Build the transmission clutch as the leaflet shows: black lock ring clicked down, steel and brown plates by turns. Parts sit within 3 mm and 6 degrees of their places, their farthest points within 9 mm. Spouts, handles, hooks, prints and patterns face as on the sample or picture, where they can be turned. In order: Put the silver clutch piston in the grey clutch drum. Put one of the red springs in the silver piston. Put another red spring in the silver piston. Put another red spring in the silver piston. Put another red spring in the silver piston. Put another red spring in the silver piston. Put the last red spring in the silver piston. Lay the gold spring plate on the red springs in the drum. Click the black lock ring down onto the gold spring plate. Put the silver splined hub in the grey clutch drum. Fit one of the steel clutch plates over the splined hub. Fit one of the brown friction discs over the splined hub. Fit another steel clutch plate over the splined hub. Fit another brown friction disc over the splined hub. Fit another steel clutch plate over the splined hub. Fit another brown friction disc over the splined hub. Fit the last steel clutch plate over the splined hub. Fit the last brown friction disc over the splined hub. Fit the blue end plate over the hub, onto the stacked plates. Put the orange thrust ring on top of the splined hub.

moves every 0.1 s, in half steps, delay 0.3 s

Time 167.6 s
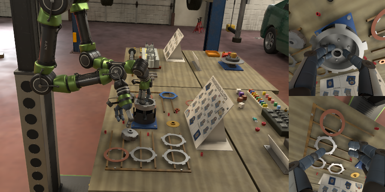C523 R488668552500600500447500585052t500465633i512534634m488534634e393624564 L512677634501600494547505588018t500521644i512488646m488484646e429624665

L498558501
L496560501
L498554501
L496554501
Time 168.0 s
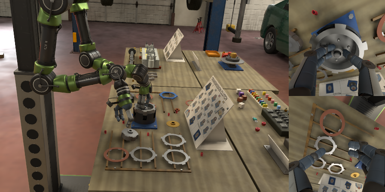C523 R488668552500600500447500585052t500465633i512534634m488534634e393624564 L512685634500600493547506588017t500521644i512488646m488483646e428624665

L496550501
L497544503
L497540503
L497538503
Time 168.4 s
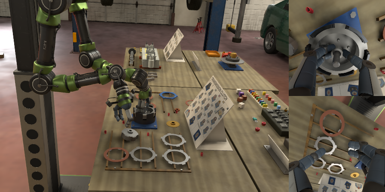C523 R487667552501600500447500585052t500465633i512534634m488534634e394624564 L512691634502600493547506588017t500520643i512488645m488483645e429624665

L496532501
L496520501
L497506503i500519492m500519493
L497504503
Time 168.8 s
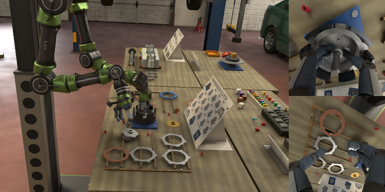C523 R488668552500600500447500585052t500465633i512534634m488534634e394624564 L512695634501600493547506588017t500520643i512488645m488483645e429624665

hold
L496504501
hold
hold
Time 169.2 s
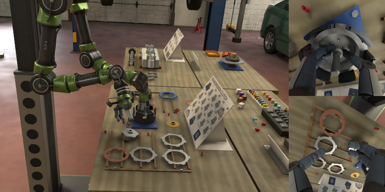C523 R488668552500600500447500585052t500465633i512534634m488534634e394625564 L512695634501600493547506588017t500520643i512488645m488483645e429624665

L496488501
L496470501
L496454501t500479492i500517492m500518493
L498442501t500479491i500519491m500519492
L496438501t500477490m500521491
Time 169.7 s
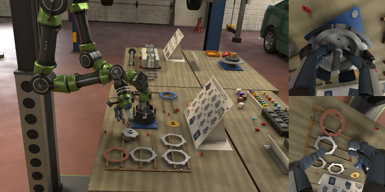C523 R488668552500600500447500585052t500465633i512534634m488534634e394625564 L512695634500600492547506588018t500520643i512488646m488483646e429624665

L496438501
L499430502
L499432502
L500440500
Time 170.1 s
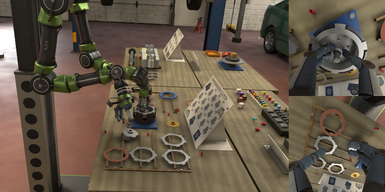C523 R488667552500600500447500585052t500465633i512534634m488534634e393624564 L512686634500600493547506588018t500520643i512488646m488483646e428625665

L500452500
L498468501
L496484501
L496496501
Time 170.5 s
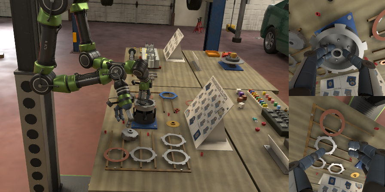C523 R488668552500600500447500585052t500465633i512534634m488534634e393624564 L512676634501600493547506588018t500520643i512488646m488483646e428624665

hold
L498498501
hold
L498502501
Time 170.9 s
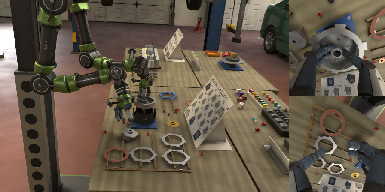C523 R488668552500600500447500585052t500465633i512534634m488534634e393624564 L512674634500600493547506588018t500520643i512488646m488483646e428624665

L498510501499500502500
L498518501
L499524502
L499532502
L496542501
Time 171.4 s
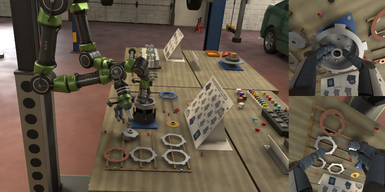C523 R488668552500600500447500585052t500465633i512534634m488534634e393624564 L512675634500600492547507588018t500520643i512488646m488483646e429624665

L496552501
L498558501
L496562501
L498560501
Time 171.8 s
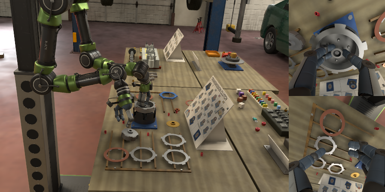C523 R488668552500600500447500585052t500465633i512534634m488534634e393624564 L512682634499600492547507588017t500520643i512488646m488483646e429624665

L496552501
L494552502
L496546501
L497540503
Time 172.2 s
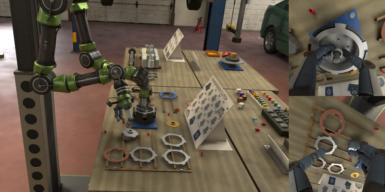C523 R488667552500600500447500585052t500465633i512534634m488534634e393624564 L512689634500600492547507588017t500520643i512488646m488483646e429624665

L497538503
L496536501
L496528501
L496512501
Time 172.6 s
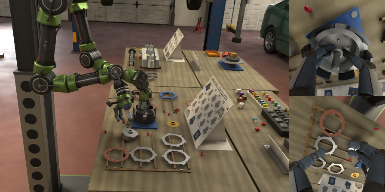C523 R488668552500600500447500585052t500465633i512534634m488534634e394624564 L512694634500600492547507588017t500520643i512488645m488483645e430624665

L497506503
L497504503
hold
hold
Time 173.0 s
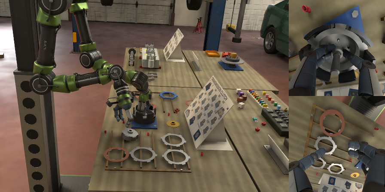C523 R488668552500600500447500585052t500465633i512534634m488534634e394624564 L512695634500600492547507588017t500520643i512488645m488483645e430624664

hold
L496508501504500501500
L496512499507500502500
L496518499507500502500
L496524499m500519493
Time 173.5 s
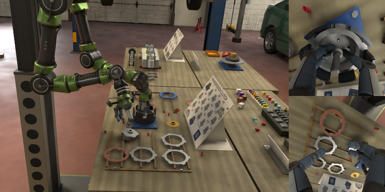C523 R488668552500600500447500585052t500465633i512534634m488534634e394625564 L512695634500600492547507588017t500520643i512488645m488483645e430624665

L496528501
L496532501
L496532501
L496530501
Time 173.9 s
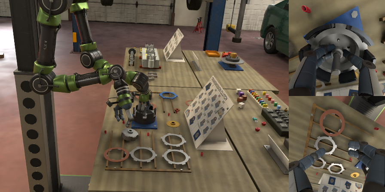C523 R488667552500600500447500585052t500465633i512534634m488534634e394624564 L512695633499600495547505588017t500520643i512488645m488483645e431624664

L496530501
L496528501
L496520501
L496512501
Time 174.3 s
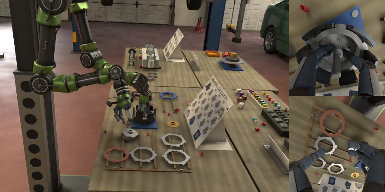C523 R487667552501600500447500585052t500465633i512534634m488534634e394624564 L512696633500600496547503588017t500520643i512488645m488483645e432623663

L496504501
L496496501
hold
L496496501
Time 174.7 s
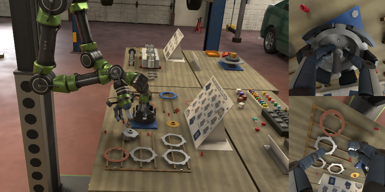C523 R488668552500600500447500585052t500465633i512534634m488534634e393625564 L512696633499600496547504588017t500520643i512488645m488483645e432624663

hold
Lt500482494i500515494m500515495
hold
Lt500479492i500517492m500518493
Lt500477490i500519491m500520492
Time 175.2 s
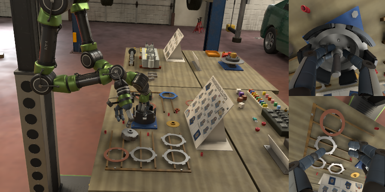C523 R488668552500600500447500585052t500465633i512534634m488534634e393625564 L512696633499600495547505588018t500521643i512488646m488483646e431624663

hold
Lt500488496i500510496m500510497
Lt500501500i500500501m500500501
Lt500502500i500498500m500498500
Lt500503500i500497500m500497500
Lt500503500i500496499m500496499
Lt500506501i500490500m500493500
Lt500507501i500488500
Lt500508502m500495501
Lt500507501i500489501m500496500
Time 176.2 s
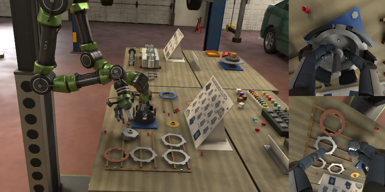C523 R488668552500600500447500585052t500465633i512534634m488534634e393624564 L512696633499600496547505588025t500525644i512485646m488480646e431624663

Lt500507501i500488502m500496501
Li500487502
Li500487503
Li500486503m500498500
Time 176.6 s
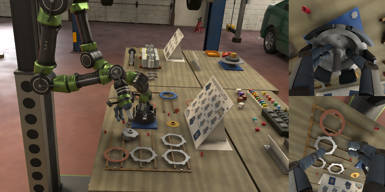C523 R488668552500600500447500585052t500465633i512534634m488534634e393624564 L512695633499600496547504588037t500532646i512480645m488474646e431624663

Li500486504m500499500
Lt500502500i500485504m500501500
Lt500501500i500484504
L496500501i500483504
L496476501t500501499i500482503
L496446501i500482503
L498410499t500499499i500490501
L502390501t500495500i500506499
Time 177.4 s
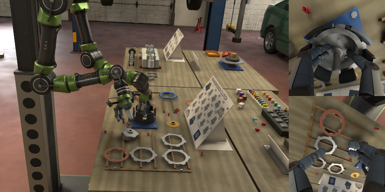C523 R488668552500600500447500585052t500465633i512534634m488534634e393624564 L512695634499600496547504588042t500534646i512477646m488472647e431624663

L525400516497502497500t500494500i500511498
L554428535494506495500i500510498
L581470551492508494500i500506499
L596506560491508492500
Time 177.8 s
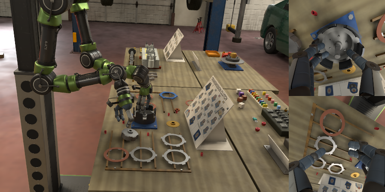C523 R488668552500600500447500585052t500465633i512534634m488534634e393624564 L512680634499600495547505588046t500532645i512465648m488473647e430624664

L602532564491508492500
L604544564491508490500
L601550562491508490500
L594556560491508490500
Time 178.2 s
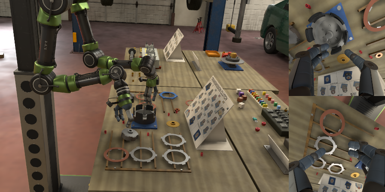C523 R488668552500600500447500585052t500465633i512534634m488534634e394624564 L524675640501600491551507586039t500529645i512472647m488473647e435623665

L581560551493508490500
L566562541493506490500
L543554527
L523542514496504495500
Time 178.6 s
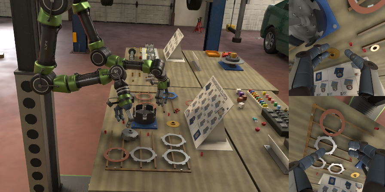C523 R488668552500600500447500585052t500465633i512534634m488534634e393624564 L542683651505599486555509583039t500528645i512473647m488473647e446619666

L508526506
L501512502
L498504501499500498500
hold
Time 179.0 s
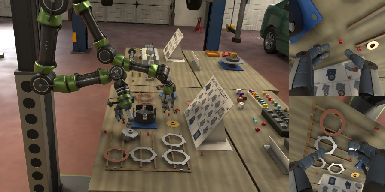C523 R488668552500600500447500585052t500465633i512534634m488534634e393624564 L551693656509598482558509581039t500528645i512473647m488473647e453616667

hold
hold
hold
Lt500522500i500511500m500510501
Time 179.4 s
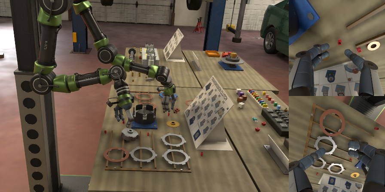C523 R488668552500600500447500585052t500465633i512534634m488534634e393624564 L552694657510598482559509580039t500528645i512473647m488473647e454616668

Lm500518494
Lt500519500m500518494
Lm500518493
Lm500517492
Lm500516491
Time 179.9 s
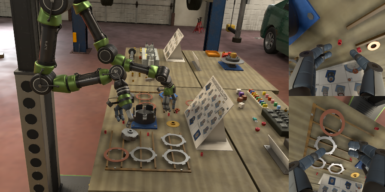C523 R488668552500600500447500585052t500465633i512534634m488534634e393624564 L552694657510598482559509580046t500546646i512481647m488484645e454616668

Lm500516490
Lm500515489
Lm500514488
Lm500511489
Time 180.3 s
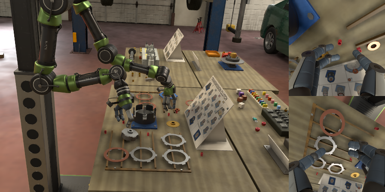C523 R488668552500600500447500585052t500465633i512534634m488534634e393624564 L552694657510598482559509580039t500550645i512484647m488503636e454616668

Lm500507490
Lm500504492
Lm500503493
Lm500502493
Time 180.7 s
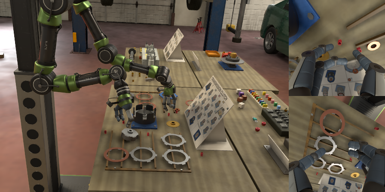C523 R488668552500600500447500585052t500465633i512534634m488534634e393624564 L552694657510598482559509580032t500550645i512484647m488519623e454616668

Lt500480500m500501493
Lt500478501m500501494
Lt500479500m500500494
Lt500482499m500500494
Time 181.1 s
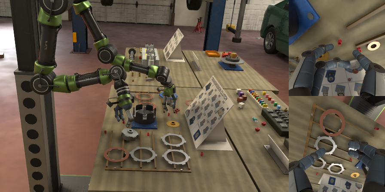C523 R488668552500600500447500585052t500465633i512534634m488534634e393624564 L552694657510598482559509580027t500547646i512484647m488522612e454616668

Lt500488499m500500494
Lm500500494
Lm500499494
Lm500499494
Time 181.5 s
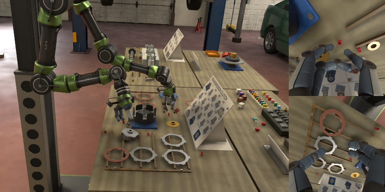C523 R488668552500600500447500585052t500465633i512534634m488534634e393624564 L552694657510598482559509580002t500522646i512484647m488523605e454616668

hold
hold
L499514502
L499528504
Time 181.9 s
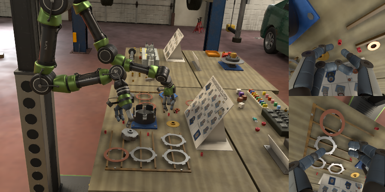C523 R488668552500600500447500585052t500465633i512534634m488534634e393624564 L552694657510598482559509580000t500519645i512484647m488522598e454616668

L499536504
L501532502
L500526500
L498520501
hold
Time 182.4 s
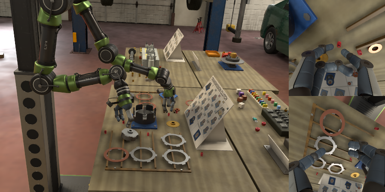C523 R488668552500600500447500585052t500465633i512534634m488534634e393624564 L552698657509598482559509580000t500519645i512484647m488522598e455615667

hold
hold
L497498503
L495498506
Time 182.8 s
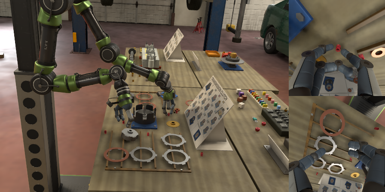C523 R488668552500600500447500585052t500465633i512534634m488534634e393624564 L552702657509598482559509580000t500519645i512484647m488522598e457614667

hold
hold
L497498503
hold
hold
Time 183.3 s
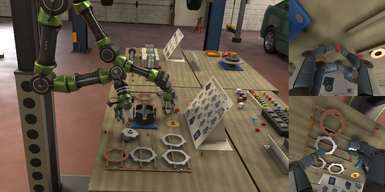C523 R488668552500600500447500585052t500465633i512534634m488534634e393624564 L552702658510598482559509580000t500519645i512484647m488522598e456614667

hold
Lt500492500i500508500
hold
Lt500493500
Li500504500
Lt500496500i500505499
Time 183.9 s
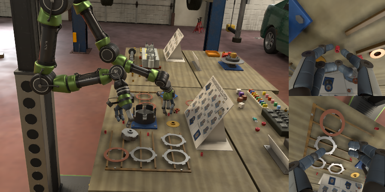C523 R488668552500600500447500585052t500465633i512534634m488534634e393624564 L552702658510598482559509580000t500518645i512485647m488522598e456615668

Lt500494500i500508499
Lt500493499i500510497
Lt500492498i500511496
Lt500492497i500513494
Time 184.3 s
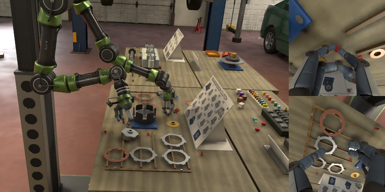C523 R488668552500600500447500585052t500465633i512534634m488534634e393624564 L552702658510598482559509580000t500512646i512489647m488522598e456615668

Lt500493496
hold
hold
hold
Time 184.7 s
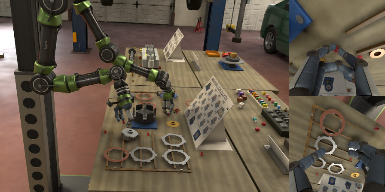C523 R488668552500600500447500585052t500465633i512534634m488534634e393624564 L552702658510598482559509580000t500511647i512490648m488522598e456615668

hold
Lt500513500i500490500
Lt500511499i500492499
Lt500510497i500492499
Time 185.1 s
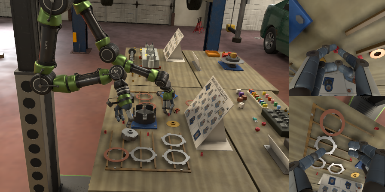C523 R488668552500600500447500585052t500465633i512534634m488534634e393624564 L552702658509598482559509580000t500510645i512491647m488522598e456615668

Lt500506499i500494500
Lt500500501i500498500
Lt500498502i500501500
hold
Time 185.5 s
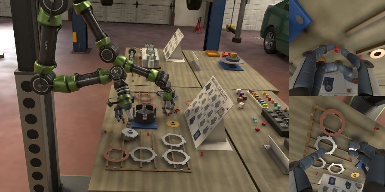C523 R488668552500600500447500585052t500465633i512534634m488534634e393624564 L552702658509598482559509580000t500520644i512484646m488522598e456615668

hold
Lt500499500
Lt500499500
hold
